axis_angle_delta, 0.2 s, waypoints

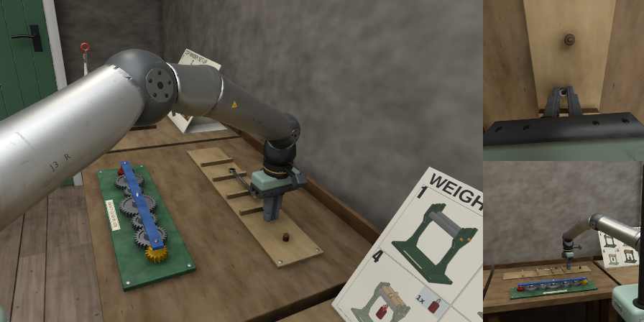R 663 302 23, 0 0 -100, -100 -8 0, 12. Base. Camera 267 -260 496, 43 79 -44, 89 -44 7

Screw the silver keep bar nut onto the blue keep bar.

position: 0.0 0.0 1.4; gripper: 0.8
base: 0.0 0.0 0.0
